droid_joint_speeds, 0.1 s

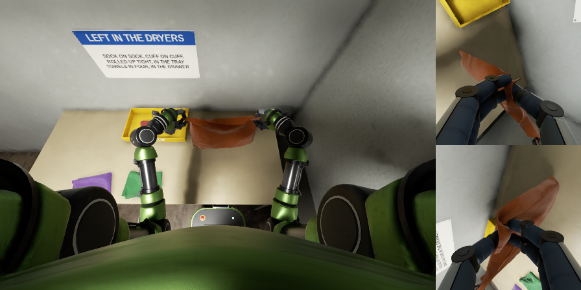R joints 13 -9 128 54 -58 134, 541 -187 1173, 56 33 -76, -65 -39 -65, 0, tips 0 -8 147, 12 8 148, -12 6 148. L joints 8 -9 128 51 -55 136, 543 159 1172, 55 -34 -76, 65 -40 65, 0, tips 0 4 145, 12 -4 147, -12 -4 147. Torso joints 798. Base. Head 0 63. Camera 96 0 1784, 45 0 -89, 0 -100 0

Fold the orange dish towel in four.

[0.00, 0.00, 0.00, 0.00, 0.00, 0.00, 1.00, 0.000, 0.000, 0.000, 0.000, 0.000, 0.000, 0.000, 0.000, 0.000, 0.00, 0.00, 0.00, 0.00, 0.00, 0.00, 1.00, 0.000, 0.000, 0.000, 0.000, 0.000, 0.000, 0.000, 0.000, 0.000, 0.000, 0.000, 0.000, 0.00, 0.00, 0.00]
